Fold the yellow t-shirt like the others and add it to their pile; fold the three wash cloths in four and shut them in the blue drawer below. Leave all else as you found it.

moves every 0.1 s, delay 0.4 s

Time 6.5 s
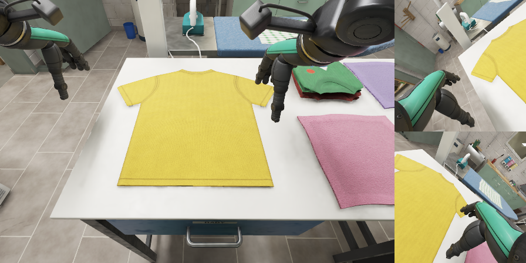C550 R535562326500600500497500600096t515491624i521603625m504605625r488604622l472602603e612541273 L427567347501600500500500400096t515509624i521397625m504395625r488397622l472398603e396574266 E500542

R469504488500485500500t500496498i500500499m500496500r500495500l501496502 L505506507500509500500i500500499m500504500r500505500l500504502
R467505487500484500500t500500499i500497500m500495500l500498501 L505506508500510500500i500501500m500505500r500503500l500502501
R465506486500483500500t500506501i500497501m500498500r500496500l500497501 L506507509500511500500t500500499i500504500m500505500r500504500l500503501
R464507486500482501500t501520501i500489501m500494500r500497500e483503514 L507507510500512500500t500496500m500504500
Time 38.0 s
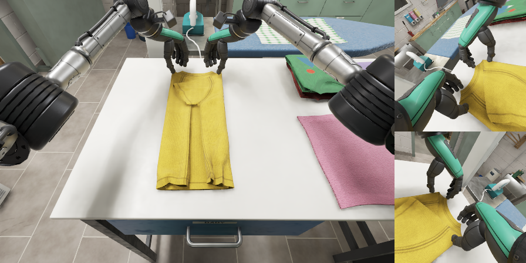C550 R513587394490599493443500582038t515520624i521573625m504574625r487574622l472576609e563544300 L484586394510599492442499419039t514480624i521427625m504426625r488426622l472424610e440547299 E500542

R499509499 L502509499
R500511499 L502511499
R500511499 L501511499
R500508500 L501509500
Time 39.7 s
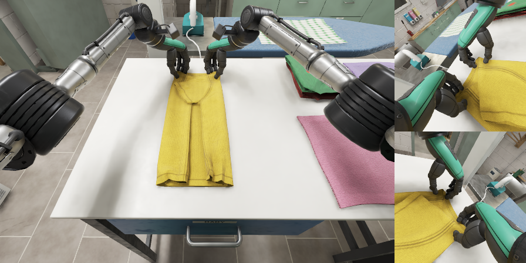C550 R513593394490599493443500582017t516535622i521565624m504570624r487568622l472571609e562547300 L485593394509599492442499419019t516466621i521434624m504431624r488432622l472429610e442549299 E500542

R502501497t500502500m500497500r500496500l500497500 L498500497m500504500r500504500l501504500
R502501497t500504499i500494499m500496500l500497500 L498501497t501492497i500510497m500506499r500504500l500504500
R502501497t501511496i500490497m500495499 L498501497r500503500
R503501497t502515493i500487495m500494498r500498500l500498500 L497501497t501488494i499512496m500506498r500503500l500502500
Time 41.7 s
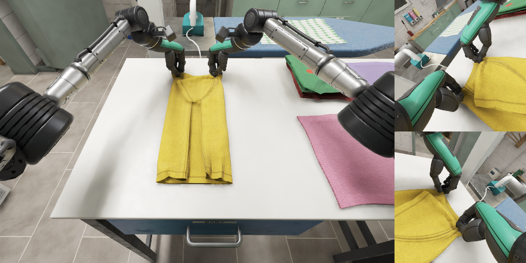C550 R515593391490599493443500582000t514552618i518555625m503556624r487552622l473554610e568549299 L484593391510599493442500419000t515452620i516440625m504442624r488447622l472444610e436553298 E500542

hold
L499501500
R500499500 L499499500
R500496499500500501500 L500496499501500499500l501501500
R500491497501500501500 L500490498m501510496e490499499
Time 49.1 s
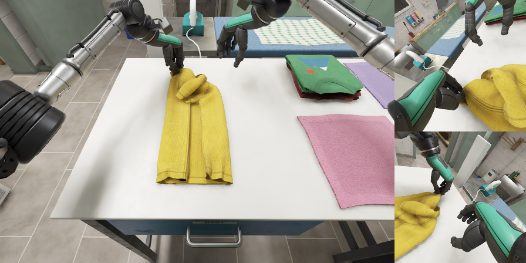C550 R524574384490599493444500583049t515515624i521579625m504579625r487580621l473582610e582543295 L483589391511599493442500419000t517451621i518440626m503448624r488449622l473448610e433553297 E500542

hold
hold
hold
hold
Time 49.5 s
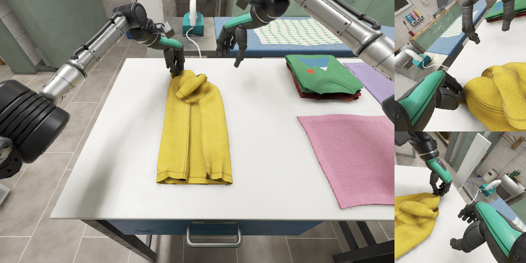C550 R523574386490599493444500583055t515512624i521582625m504582625r487582621l473584609e580543296 L483591392510599493442500418000t518451621i518440626m503448624r488449622l473448610e435553298 E500542

hold
Rt500501500i500499500m500499500r500499500l500499500 L500499500500501500500
R499500499500499500500
R497500499500498500500t500502500i500498500m500498500r500498500l500498500 L499499499501502499500
R493500498500497499500t500505500i500498500r500499500 L499500499503504498500
R490500497500496499500t500502500m500498500r500498500l500498500 L498499499505506498500
R488500497500496500500t500505500i500497500m500498500r500499500 L499498499506507497500
R487501497500495500500t500501500i500498500m500498500r500498500l500498500 L498499499507508496500
R486501496501494500500t500504500i500498500 L498500499507509495500
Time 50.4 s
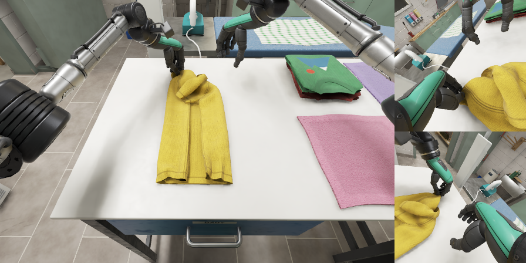C550 R523574385490599493443500582053t515513624i521581625m504581625r487581621l473583609e580543296 L483591392510599493441501419000t517451621i518440626m503448624r488449622l473448610e435553298 E500542

R485501496501494499500t500499500r500498500l500498500 L498499499507510495500
R486501497500495499500t500499500m500499500 L499499499507510495500
R488501497500495500500 L498499499508510495500
R488502497501495500500 L498500499507509494500
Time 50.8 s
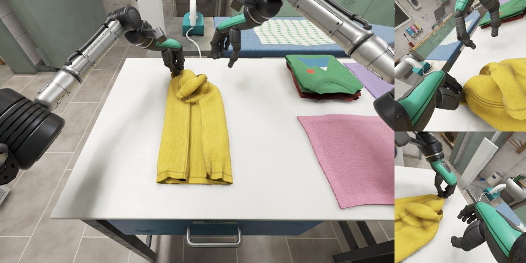C550 R519575384491599493438500578046t515517625i521578625m504578625r487579622l472581609e577543297 L483591391514599500433510426000t517451621i518440626m503448624r488449622l473448610e432556296 E500542

R489503498501496500500t500501500r500499500 L498499499506508494500
R488504498500496499500i500499500m500499500 L499499499505507495500
R488505498500495499500 L499499499504506496500
R489506498501495499500 L499500500503505497500
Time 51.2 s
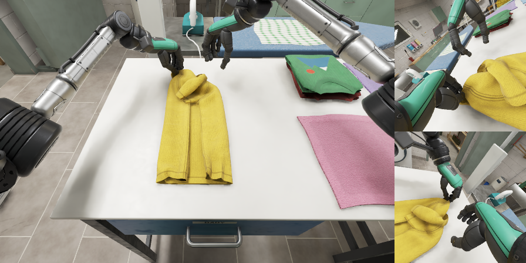C550 R513575383492599492432500573045t515517625i521577625m504577625r487578622l472579609e574543298 L482590391521597508425522438000t517451621i518440626m503448624r488449622l473448610e430559295 E500542

R490506498501496500500t500501500i500499500 L499500500502503498500
R492507499 L500499500501502499500
R494507499500499500500e497500501
R496509499500499500500e499501500
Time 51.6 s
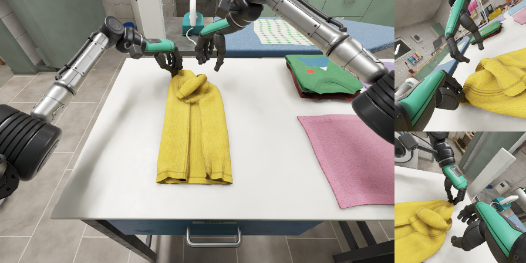C550 R508577382494600493427500568044t515517625i521576625m504576625r487577622l472579609e570544299 L482590391530595513421532448000t517451621i518440626m503448624r488449622l473448610e429561294 E500542

R498510499
R499512499
R500513499
R500510500
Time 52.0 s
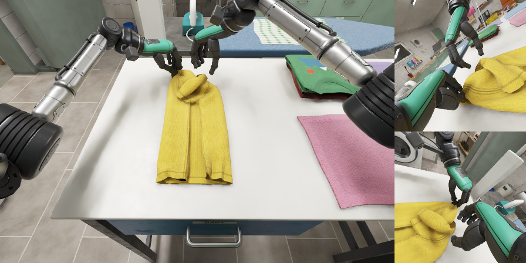C550 R504580382494600493425500566043t515518625i521576625m504576625r487577622l472579609e568545299 L482590392532594513420534451000t517451621i518440626m503448624r488449622l473448610e430560294 E500542

R500507500
hold
hold
hold
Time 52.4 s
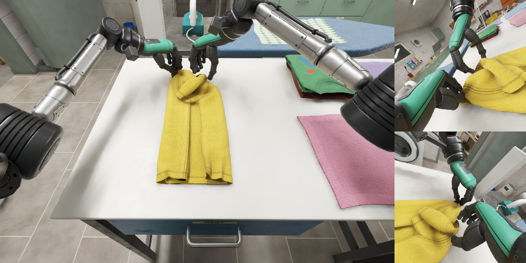C550 R504585381494600493424500565043t515518625i521576625m504576625r487577622l472579609e568547299 L482590392532594513420534451000t517451621i518440626m503448624r488449622l473448610e430560294 E500542

hold
Rt500502500i500498500m500497500r500497500l500497500
R499500500t500508499i500496500r500494500l500493500
Rt501517497i500491499m500496499r500494500
Rt501520495i499489498m500495498r500495500l500495500
Rt501513497m500495499r500495500l500496500
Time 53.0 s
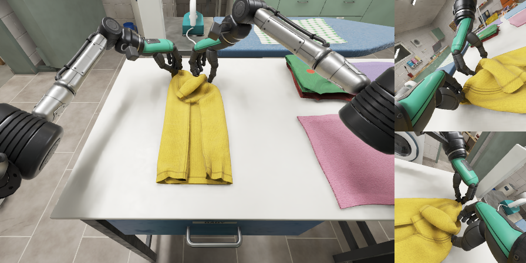C550 R504587382494600493424500565042t515518625i521575625m504576625r487577622l472579609e568547299 L482590392532594513420534451000t517451621i518440626m503448624r488449622l473448610e430560294 E500542

R500500500t500503500m500496500r500495500l500495500
R500501500t500498501i500499500r500495500l500495500
R499501500t499497501m500498500r500496500l500496500
R499501500t500499501i500499501m500498500r500497500l500497500
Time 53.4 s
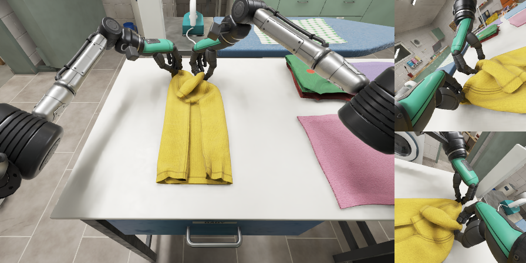C550 R504587382494600493424500565016t516536621i521565624m504570624r487569622l472571609e568547299 L482590392532594513420534451000t517451621i518440626m503448624r488449622l473448610e430560294 E500542

R499501501t500506499i500496500m500496500
R499501501t501511497i500494499m500495500r500498500l500498500
Rt502519492i500489496m500493498r500497500l500497500
R499500500t501512496i500492498r500497500l500497500
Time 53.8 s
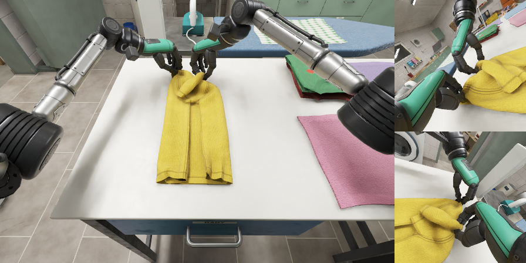C550 R503587382494600493424500565014t516536622i520563624m504567624r487564622l472566609e568548299 L482590392532594513420534451000t517451621i518440626m503448624r488449622l473448610e430560294 E500542

Rt501509497m500496499r500497500l501497500
R499501500i500492498
Rt501513494i500489496m500496499r500497500l500497500
Rt503522488i499484493m500493498
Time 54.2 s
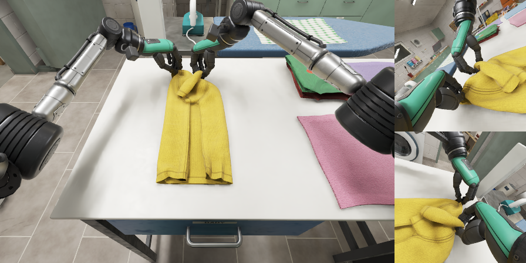C550 R503588382494600493424500565000t516544620i521558623m504561623r487561622l472563609e567548299 L482590392532594513420534451000t517451621i518440626m503448624r488449622l473448610e430560294 E500542

Rt503524487i499483493r500498500
Ri499482493m500494498l500499500
Rt504524487i499481493m500493498r500498500l500498500
Rt503524486r500498500
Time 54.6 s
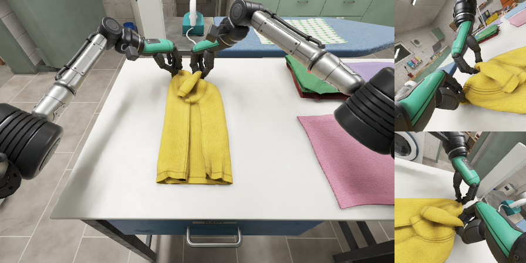C550 R503588382494600493424500565000t516545620i521558624m504557623r487557622l472559609e566548299 L482590392532594513420534451000t517451621i518440626m503448624r488449622l473448610e430560294 E500542

Ri497481492m501492497r500497500l500497500
Rt503525486i496481492m501492497
Rr500498500
Rm501491497l501499500
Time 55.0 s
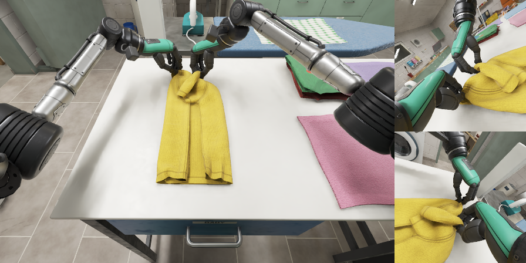C550 R503588382494600493424500565000t516548620i524557625m503556624r487555622l472557609e566548299 L482590392532594513420534451000t517451621i518440626m503448624r488449622l473448610e430560294 E500542

Ri495480491r500499500l501498500
Rt504525485m501490496r500499500
Rr500499500
Rm501489495r500499500
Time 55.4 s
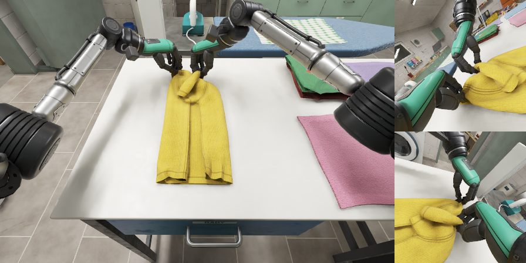C550 R503588382494600493424500565000t516549620i524556625m503556624r487552622l472555609e566548299 L482590392532594513420534451000t517451621i518440626m503448624r488449622l473448610e430560294 E500542

Rr500499500
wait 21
R501498501 L500498499
R502496501 L500497499499499500500
R503494502501501501500 L500495499499498501500
R504492503502501501500 L501492499499497502500
R505491504502501501500 L501490498499497502500
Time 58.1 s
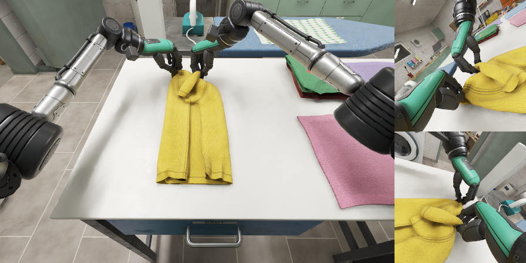C550 R503588382494600493424500565000t517549620i526555625m504556625r487551622l473553609e566548299 L482590392532594513420534451000t517451621i518440626m503448624r488449622l473448610e430560294 E500542

R506489504502501501500 L500489498498497503500
R507489505502501501500 L500489498498496503500e493494501
R507489505502501502500 L501489499498496502500
R506490504502501502500 L500490498498497502500
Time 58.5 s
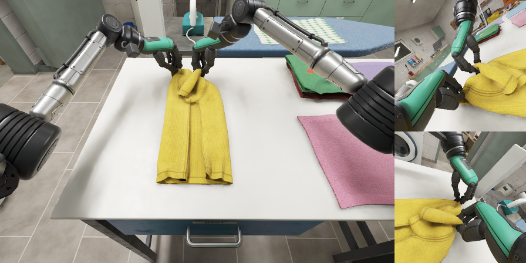C550 R504586383493600494425499566000t517549620i526555625m504556625r487551622l473553609e567547299 L482588391530594513420532449000t517451621i518440626m503448624r488449622l473448610e429560294 E500542

R506491504502502501500 L500490498499497502500
R506491504502502501500 L500491499499497502500
R506492503503501502500 L501492498498497502500
R507493502503501502500 L501491498498496502500
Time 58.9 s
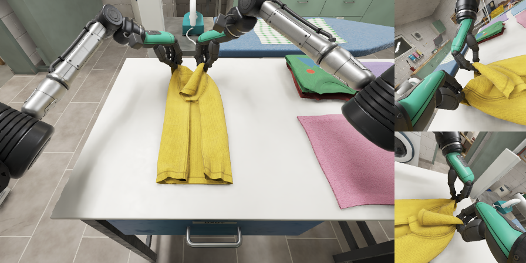C550 R506582385491600497426495567000t517549620i526555625m504556625r487551622l473553609e569546299 L482584391526596512422528444000t517451621i518440626m503448624r488449622l473448610e427558294 E500542

R507494502502502502500 L501491498499496502500
R507493503502502502500 L500491498499496502500
R507494503503502502500 L500492498498497502500
R507494503 L500492498498497502500
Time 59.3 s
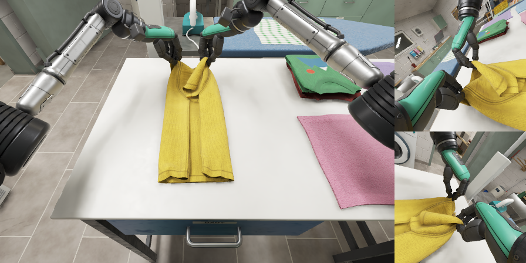C550 R509578387489599501427491568000t517549620i526555625m504556625r487551622l473553609e571545298 L482580390523597511424525440000t518451621i518440626m503448624r488449622l473448610e426557294 E500542

R507495502502501502500 L501493498498497502500
R506495502502501502500 L500494499499497502500
R504496501502501501500 L500494499499498501500
R503497501501501501500 L500495499499498501500
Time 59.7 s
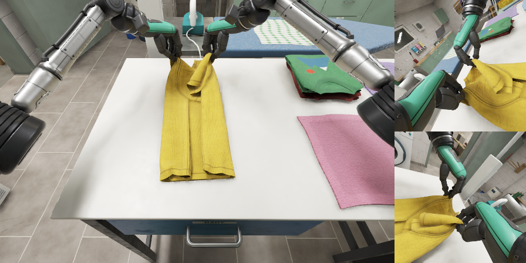C550 R512576389487599505429487569000t517549620i526555625m504556625r487551622l473553609e574546298 L482577389519598510427521435000t518451621i518440626m503448624r488449622l473448610e425556295 E500542

R502498501501501501500 L500497499
hold
hold
hold
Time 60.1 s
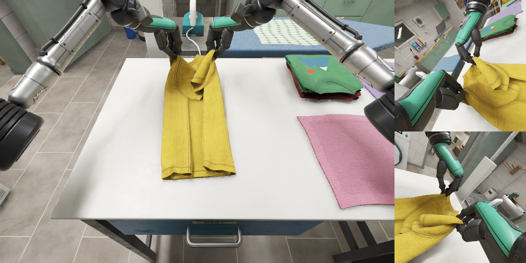C550 R514574390485598508430484570000t517549620i526555625m504556625r487551622l473553609e576546297 L482575389517598509429518432000t518451621i518440626m503448624r488449622l473448610e424554295 E500542

hold
R500501500 L500501500
R500503501500500499500 L501503502
R499506502499500499500 L502506504499500500500
R498508503 L502508505499500501500
R498510504499500499500 L502511506499500501500
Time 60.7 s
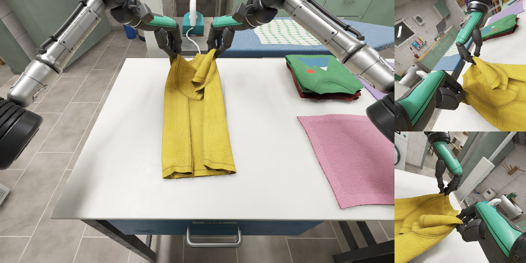C550 R514574390484598509431482570000t517549620i526555625m504556625r487551622l473553609e577546297 L482574389516598508430517431000t518451621i518440626m503448624r488449622l473448610e424554295 E500542

R498511504 L502512506499500501500
R499511504499500499500 L502511506499500501500
R499510504499500499500 L502509505
R498509503499500499500 L502509504499500501500
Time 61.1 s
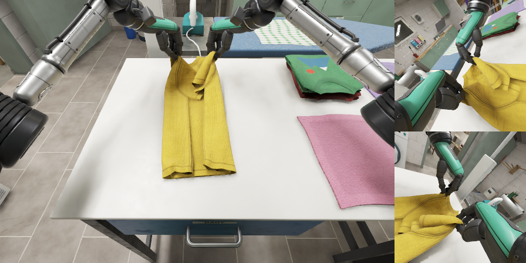C550 R514577391485599508431484571000t517549620i526555625m504556625r487551622l473553609e575547297 L482577390515599507429516431000t518451621i518440626m503448624r488449622l473448610e426553296 E500542

R498509502 L502509504
R498509502499500499500 L502509504499500501500
R499509502499500498500 L502509504499500502500
R499508502 L502509503
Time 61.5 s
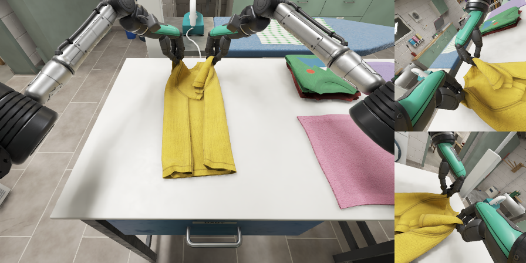C550 R513581393486599506431486571000t517549620i526555625m504556625r487551622l473553609e572547298 L483582393514599506429514431000t518451621i518440626m503448624r488449622l473448610e430553297 E500542

R498507502 L501508503
R499505502499500499500 L501506502
R499503501t503525485m501490495 L501503502499500501500t502474485
Rt502517491i494485493m501492496r500502500l499501501 Lt501482491i502520493m501504498r500498500l500498500
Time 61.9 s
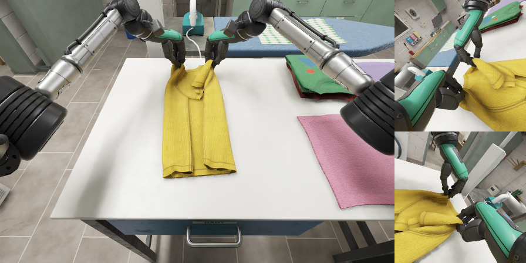C550 R513585393488599504430488571000t517549620i526555625m504556625r487551622l473553609e569548298 L484586394512599504429511431000t518451621i518440626m503448624r488449622l473448610e434551298 E500542

Rt500501500i495494498m500498499r500505500l499505501 L500499500500500500500t499499499i502510497m501498500r500495500l500495500
Rt499489504i497501500m500501500r500507500l500506500 L500500499t497511503i502504499m500495502r500493500l499492500
Rt499486504i498502500m500502500r500506500l500506500 Lt495513504i500503499m500494502r500494500l500495500
Rt500487504i498501500 Lt496513503i500502499m500495501l500497500
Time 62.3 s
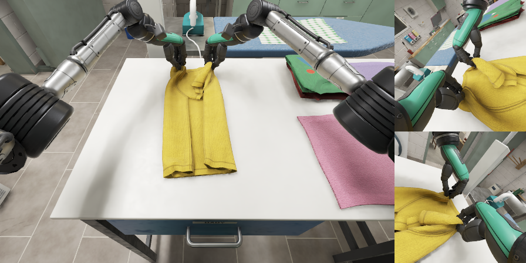C550 R512587394489599503430490571000t517549620i526555625m504556625r487551622l473553609e566548299 L484588395511599503429510431000t518451621i518440626m503448624r488449622l473448610e437550298 E500542

Rt500492501i499503500m500502500r500503500l500503500 Li500498499m500497500r500497500l500497500
Ri500503500m500503500r500503500l500504500 L499499499t500504500i500496500m500497500r500497500l500496500
Rt500500499i500502500m500502500r500502500l500502500
R500498500t500496500i500505500m500505500r500505500l500505500 L498498499t501504500i500495501m500495501r500495500l500495500
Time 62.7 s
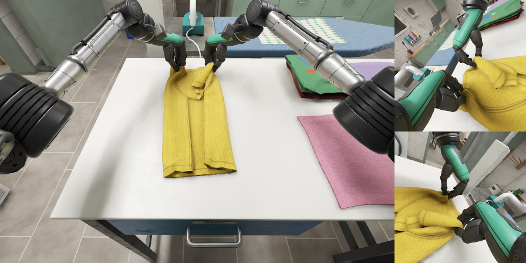C550 R512587394489599504430490571005t515538624i522557625m504558625r487558622l472560609e566548299 L484588395511599503429510431004t515462624i521443625m504443625r488442622l472441610e437550298 E500542

Rt500498500i500503500m500503500r500503500l500502500 L498498499t500502500i500498500m500497500r500497500l500497500
R500497499t500494500i500506500m500506500r500506500l500506500 L498498498t500505500i500495500m500494500r500494500l500495500
R500497499t500498500i500502500m500502500r500502500l500502500 L499498498t500501500i500498500m500498500r500498500l500498500
R501496499t500495500i500505500m500505500r500505500l501505500 L499496498t500505500i500494500m500495500r500495500l500495500
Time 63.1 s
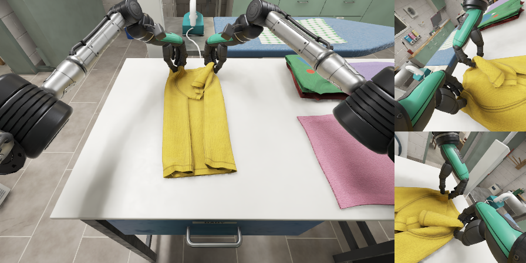C550 R512587394489599504430490571013t515533624i521560625m504560625r487561622l472563609e566548299 L484588395511599503429510431014t515468624i521439625m504439625r488439622l472437610e437551298 E500542

R501495499t500498500i500502500m500502500r500502500l501502500 L499496498t500502500i500498500m500499500r500498500l500498500
R501495499t500494500i500505500m500505500r500505500l500506500e504496500 L498495498t500506500i500495500m500495500r500495500l500494500
R501494498t500498500i500502500m500502500r500502500l500502500e506495500 L498495497t500502500i500499500m500498500r500499500l500498500
R503492496t500496500i500504500m500504500r500504500l500504500 L496492495t500504500i500496500m500496500r500496500l500496500
